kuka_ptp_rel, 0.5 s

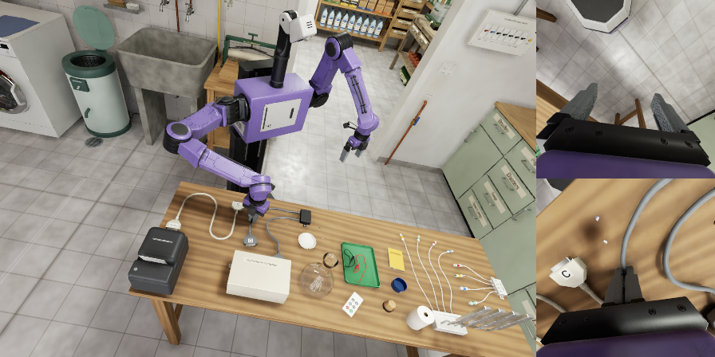R joints 106 65 62 113 -63 -90 130, 457 -286 854, 0 0 -100, 84 54 0, 7. L joints 170 -9 -8 129 29 -51 -5, 391 274 965, 0 0 -100, 0 100 0, 94. Torso joints 705. Base. Camera 980 -683 1790, -54 44 -72, 49 86 16

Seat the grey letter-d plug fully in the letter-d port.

R: PTP_REL {A1 0.97, A2 0.52, A3 -1.07, A4 0.64, A5 -0.14, A6 0.30, A7 4.52}
R: GRIP(0.0)
